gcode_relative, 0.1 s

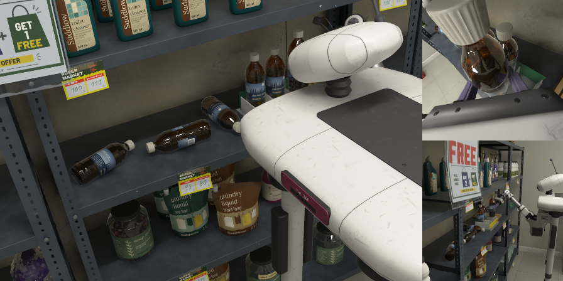R 718 -286 1190, 51 63 -58, 77 -63 -1, 59. Base. Camera -525 587 1881, 77 -33 -54, -44 -89 -10

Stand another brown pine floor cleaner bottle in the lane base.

G91 G1 X1.2 Y-2.4 Z0.1 A0.0 B0.0 C0.0 S50.0
